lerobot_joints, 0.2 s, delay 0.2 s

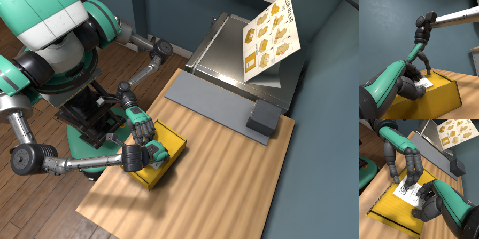R joints 93 26 -60 68 93 -92 -48, 594 -89 951, 0 -16 -99, 1 99 -16, 38, tips 15 20 125, 21 73 125, 4 73 125, -13 75 122, -28 77 109. L joints 65 36 -71 128 -13 -62 92, 520 -63 956, 58 -51 -64, -73 2 -68, 24, tips 15 -27 124, 21 -66 126, 4 -67 125, -12 -67 121, -27 -69 109. Torso joints 175. Base. Camera 792 -258 1724, -24 42 -87, 80 59 6
{"right_j1.pos": 92.9, "right_j2.pos": 25.9, "right_j3.pos": -60.2, "right_j4.pos": 68.5, "right_j5.pos": 93.4, "right_j6.pos": -92.0, "right_j7.pos": -48.3, "right_grip.pos": 40, "right_thumb_x.pos": 14.8, "right_thumb_y.pos": 20.1, "right_thumb_z.pos": 124.6, "right_index_x.pos": 21.1, "right_index_y.pos": 72.9, "right_index_z.pos": 125.2, "right_middle_x.pos": 4.2, "right_middle_y.pos": 73.1, "right_middle_z.pos": 125.1, "right_ring_x.pos": -12.5, "right_ring_y.pos": 74.6, "right_ring_z.pos": 122.0, "right_little_x.pos": -27.8, "right_little_y.pos": 76.6, "right_little_z.pos": 109.3, "left_j1.pos": 64.6, "left_j2.pos": 35.7, "left_j3.pos": -71.4, "left_j4.pos": 128.0, "left_j5.pos": -12.9, "left_j6.pos": -61.5, "left_j7.pos": 92.3, "left_grip.pos": 25, "left_thumb_x.pos": 15.4, "left_thumb_y.pos": -27.3, "left_thumb_z.pos": 124.4, "left_index_x.pos": 20.7, "left_index_y.pos": -66.1, "left_index_z.pos": 125.5, "left_middle_x.pos": 3.8, "left_middle_y.pos": -67.1, "left_middle_z.pos": 125.2, "left_ring_x.pos": -12.2, "left_ring_y.pos": -67.1, "left_ring_z.pos": 121.5, "left_little_x.pos": -27.1, "left_little_y.pos": -68.9, "left_little_z.pos": 109.1, "t1.pos": 174.5, "forward.pos": 0.0, "left.pos": 0.0, "turn_left.pos": 0.0}

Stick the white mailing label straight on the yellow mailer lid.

{"right_j1.pos": 92.7, "right_j2.pos": 25.6, "right_j3.pos": -60.8, "right_j4.pos": 67.7, "right_j5.pos": 92.9, "right_j6.pos": -92.1, "right_j7.pos": -48.6, "right_grip.pos": 47, "right_thumb_x.pos": 14.8, "right_thumb_y.pos": 19.8, "right_thumb_z.pos": 124.4, "right_index_x.pos": 21.5, "right_index_y.pos": 81.7, "right_index_z.pos": 126.1, "right_middle_x.pos": 3.2, "right_middle_y.pos": 77.6, "right_middle_z.pos": 127.1, "right_ring_x.pos": -12.5, "right_ring_y.pos": 75.3, "right_ring_z.pos": 122.0, "right_little_x.pos": -27.7, "right_little_y.pos": 77.2, "right_little_z.pos": 109.3, "left_j1.pos": 65.1, "left_j2.pos": 35.5, "left_j3.pos": -70.4, "left_j4.pos": 129.0, "left_j5.pos": -7.9, "left_j6.pos": -63.6, "left_j7.pos": 91.1, "left_grip.pos": 25, "left_thumb_x.pos": 15.0, "left_thumb_y.pos": -27.1, "left_thumb_z.pos": 124.4, "left_index_x.pos": 20.7, "left_index_y.pos": -66.0, "left_index_z.pos": 125.6, "left_middle_x.pos": 3.8, "left_middle_y.pos": -66.9, "left_middle_z.pos": 125.6, "left_ring_x.pos": -12.3, "left_ring_y.pos": -67.1, "left_ring_z.pos": 121.5, "left_little_x.pos": -27.2, "left_little_y.pos": -68.8, "left_little_z.pos": 109.1, "t1.pos": 174.0, "forward.pos": -0.1, "left.pos": 0.0, "turn_left.pos": 0.0}
